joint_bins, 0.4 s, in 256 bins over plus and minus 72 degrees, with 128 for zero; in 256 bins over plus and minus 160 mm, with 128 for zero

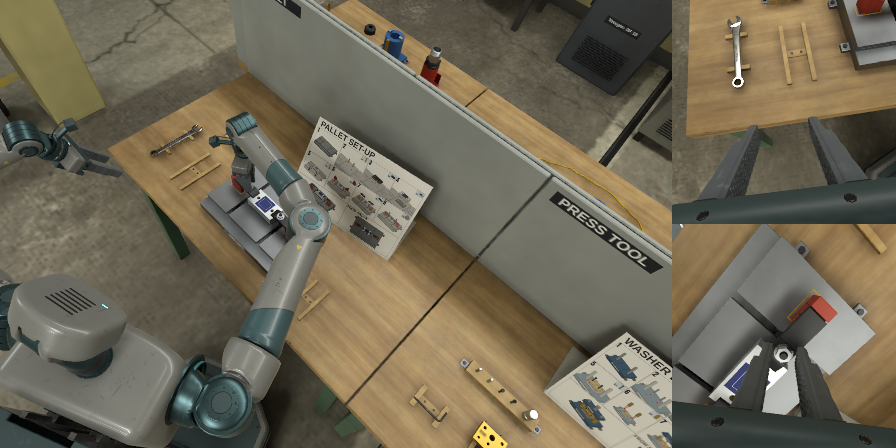R joints 91 4 -84 64 -92 95 -41, 702 38 119, 0 0 -100, 98 18 0, 28. L joints 60 81 -45 123 -94 74 16, 553 416 181, 48 -22 -85, -42 -91 0, 60. Torso joints 681. Base. Camera 25 -387 1239, 50 9 -86, 34 -93 10

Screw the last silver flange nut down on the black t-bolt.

128 128 127 128 129 128 43 56 128 128 128 128 128 128 128 119 128 128 128 128
